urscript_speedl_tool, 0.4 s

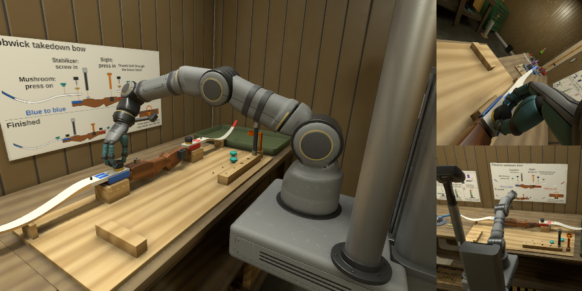R -292 271 692, 0 100 0, -39 0 -92, 28, tips 13 16 105, 20 57 106, 5 57 106. Base. Camera 388, 1 29 96, 100 -3 0

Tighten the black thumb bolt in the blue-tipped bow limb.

speedl(in_tool([0.000, 0.000, 0.000, 0.00, -0.01, 0.06]), a=5)
rq_move(226)
set_thumb([0.006, 0.068, -0.024])
set_index([-0.005, -0.035, -0.012])
set_middle([-0.003, -0.032, -0.014])
set_base([0.000, 0.000, 0.000])
